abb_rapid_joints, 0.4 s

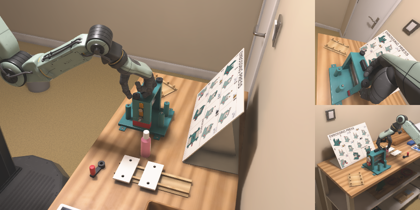R joints -4 19 104 21 -92 -31, 633 126 168, 0 -1 -100, 75 66 0, 34, tips 20 31 148, 31 84 150, 8 84 149, -13 49 79. Torso joints 700. Camera 938 -666 774, -22 76 -61, 95 31 5
MoveAbsJ [-3.9,19.0,104.3,21.2,-92.2,-31.1], vmax, fine, tool0;
g_MoveTo 34.1;
Set_thumb [19.9,30.6,147.8];
Set_index [30.5,84.0,149.7];
Set_middle [8.0,83.7,148.9];
Set_ring [-13.2,48.8,78.8];
Set_torso [700.3];

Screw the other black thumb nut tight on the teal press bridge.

MoveAbsJ [-0.5,28.5,88.7,37.2,-105.2,-64.7], vmax, fine, tool0;
g_MoveTo 39.9;
Set_thumb [19.8,26.8,148.9];
Set_index [30.2,85.8,150.2];
Set_middle [8.1,85.7,149.7];
Set_ring [-13.2,48.8,79.4];
